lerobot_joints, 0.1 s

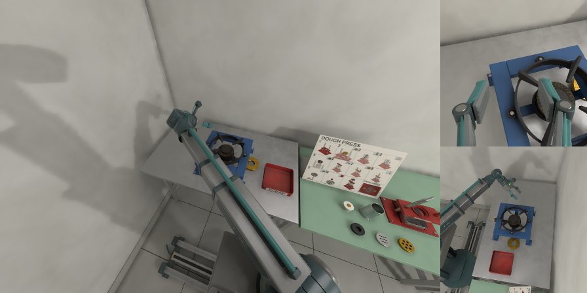R joints -54 98 77 135 -48 -82 -114, 611 480 285, 73 -25 -64, -25 -96 9, 60. Torso joints 631. Base. Camera 28 195 837, 62 21 -76, 33 -95 0
{"j1.pos": -53.7, "j2.pos": 97.6, "j3.pos": 76.8, "j4.pos": 135.4, "j5.pos": -48.1, "j6.pos": -81.7, "j7.pos": -113.9, "grip.pos": 62, "t1.pos": 630.7, "forward.pos": 0.0, "left.pos": 0.0, "turn_left.pos": 0.0}

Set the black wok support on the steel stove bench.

{"j1.pos": -55.6, "j2.pos": 93.1, "j3.pos": 71.5, "j4.pos": 129.6, "j5.pos": -58.7, "j6.pos": -86.7, "j7.pos": -101.1, "grip.pos": 29, "t1.pos": 630.7, "forward.pos": 0.0, "left.pos": 0.0, "turn_left.pos": 0.0}
